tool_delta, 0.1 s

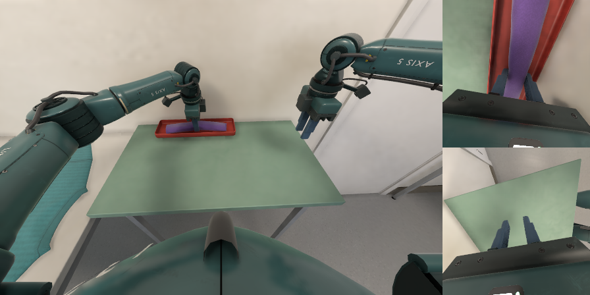R 252 285 359, 0 100 0, 2 0 -100, 30. L -101 364 500, 0 99 16, -6 -16 98, 34. Base. Head 0 45. Camera 388, 0 70 71, 100 0 0

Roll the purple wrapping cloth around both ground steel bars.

R500500500 L500500498500500500491 B500500500
